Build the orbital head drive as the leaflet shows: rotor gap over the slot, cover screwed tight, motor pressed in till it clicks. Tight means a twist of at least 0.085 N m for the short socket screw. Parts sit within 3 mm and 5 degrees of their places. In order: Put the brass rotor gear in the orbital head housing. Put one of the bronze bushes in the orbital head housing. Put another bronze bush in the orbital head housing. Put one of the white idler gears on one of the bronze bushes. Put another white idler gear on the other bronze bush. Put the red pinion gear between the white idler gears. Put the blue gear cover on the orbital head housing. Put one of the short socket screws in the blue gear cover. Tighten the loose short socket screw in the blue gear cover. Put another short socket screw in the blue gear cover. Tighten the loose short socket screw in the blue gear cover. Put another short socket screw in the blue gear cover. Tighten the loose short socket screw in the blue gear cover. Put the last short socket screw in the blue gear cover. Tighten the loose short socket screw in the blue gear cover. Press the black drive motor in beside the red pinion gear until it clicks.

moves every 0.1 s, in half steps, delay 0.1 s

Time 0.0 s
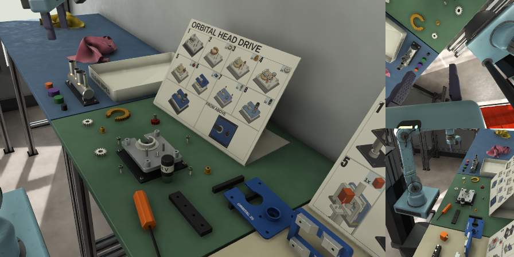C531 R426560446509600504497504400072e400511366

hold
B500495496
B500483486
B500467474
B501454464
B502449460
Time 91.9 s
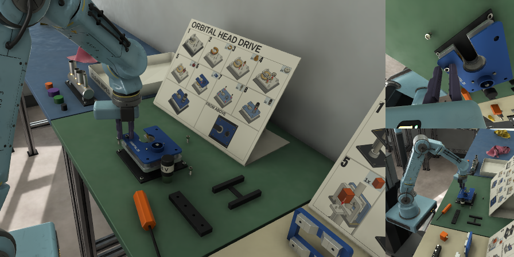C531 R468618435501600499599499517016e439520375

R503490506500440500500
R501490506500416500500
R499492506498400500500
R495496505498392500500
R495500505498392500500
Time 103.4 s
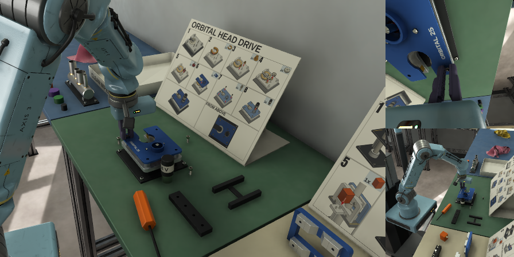C531 R466618435501600501409501460008e454521368

R498500502500608500500
R501500504500608500500
R501500504498610500500
R500500502498608500500
R502500502500610500500
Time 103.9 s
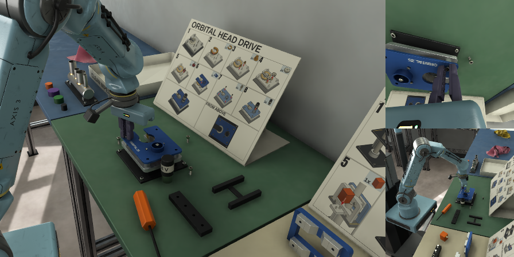C531 R466618436501600500418501557008e448521371

R502500502500608500500
R502500500500608500500
R502500498500606500500
R501500496500608500500
R499500494500610500500e488498502
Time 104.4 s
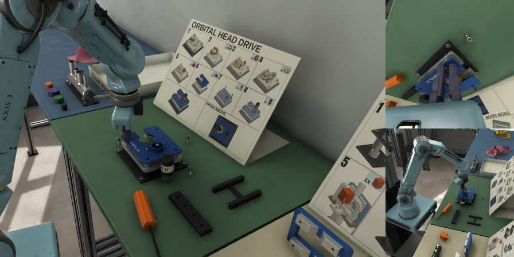C531 R467618436501600499507501600008e443520374

R497500492500610500500
R492500491500608502500
R491500491500610502500
R491500493500606502500
R489500496500592502500
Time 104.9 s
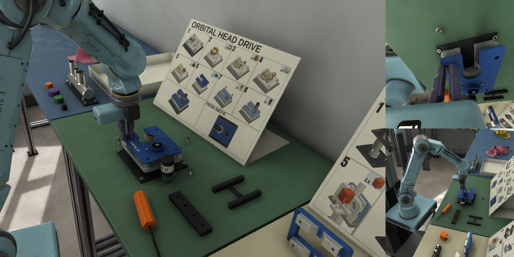C531 R468618435501600500589499545008e439520375

R491500495500574502500
R495500497501542504500
R500500498499516504500
R500500498498502502500
R500500498
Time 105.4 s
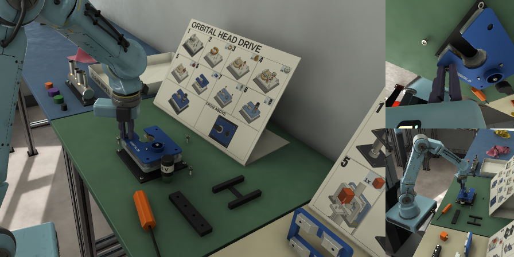C531 R468618435500600500600500492009e437520376

hold
hold
R500500498500500500510
R500500498500500500504
hold
hold
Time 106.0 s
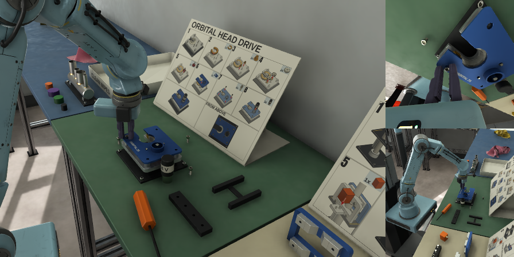C531 R468618435500600500600500492013e437520376

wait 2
R502488500
R504476499500494500500
R517468493500472500500
R530466487500446500500
R542476483500430500500
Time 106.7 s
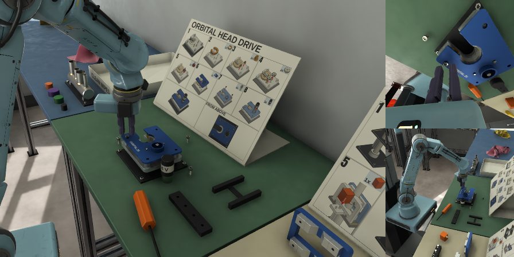C531 R469614434500600500600500501013e437519374

R547490480498422500505
R549500480498418500500
R547502478500416500500
R546504481500416500500
R546504481498416500500
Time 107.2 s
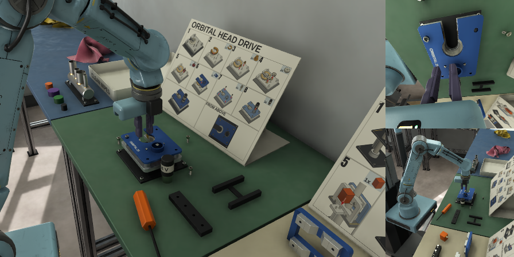C531 R482611429500600500574500567018e443519370

R542504481498418500500
R542504481500418500500
R544506481500418500500
R546508481500416498500
R546512481500416498500
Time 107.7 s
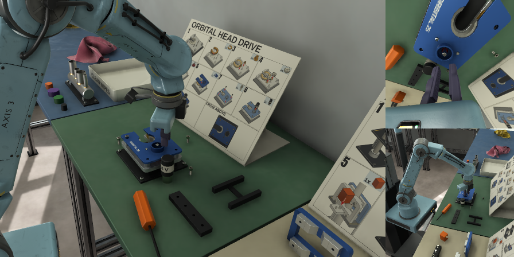C531 R494612424500600499506501600018e451521368

R544516481500418500500
R542526481498418500500
R538536484500422500500
R525538490500438500500
R511534494500460500500
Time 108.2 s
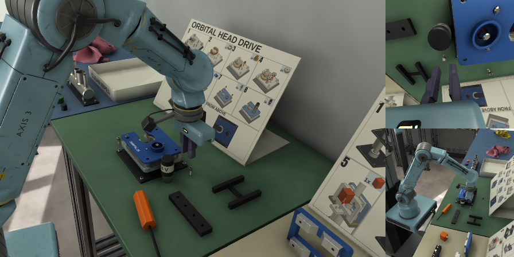C531 R505618419501600499434501575018e461524366

R502522500500478498500
hold
R498500500
hold
hold
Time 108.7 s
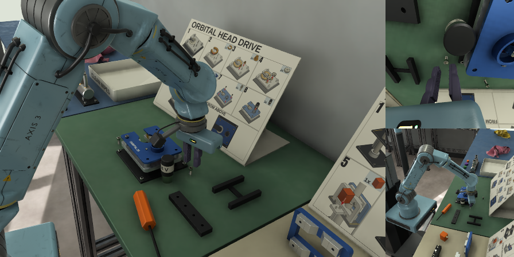C531 R507623419501600499421501561018e464526367

R500514498500500502500
R500526498
R500526498
R500516498
R502508498
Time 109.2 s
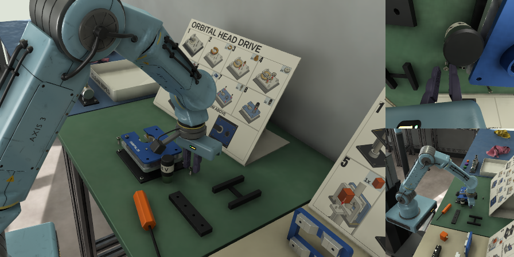C531 R506627418500600499421501561018e466527368

hold
hold
R500500500500500500497
hold
R500500500500500500485
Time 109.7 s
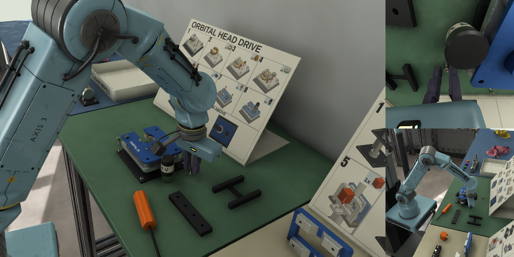C531 R507628418500600499421501561015e467527368

hold
hold
hold
hold
hold
R500482500500496500500
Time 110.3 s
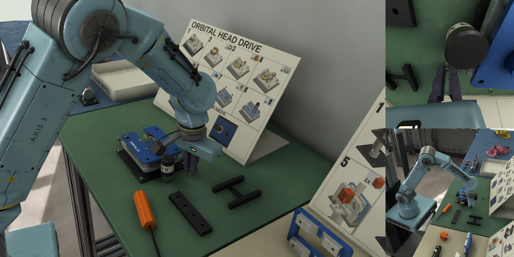C531 R507628418500600499421501561009e467527368

R500466500500488500500
R496460503500464500500
R493464505500440500500e498492476
R491470506500428500500
R491472506500424500500
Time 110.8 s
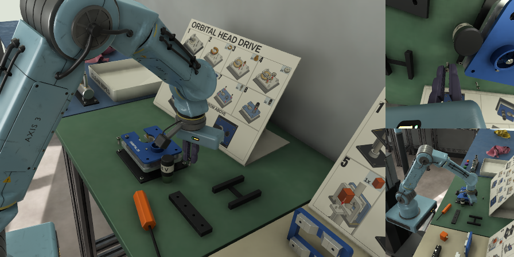C531 R506621419501600499408501539009e465525364

R489474508500424500500
R489476508500424500500
R491476508500424500500
R491476508500424502500
R489478506500426502500
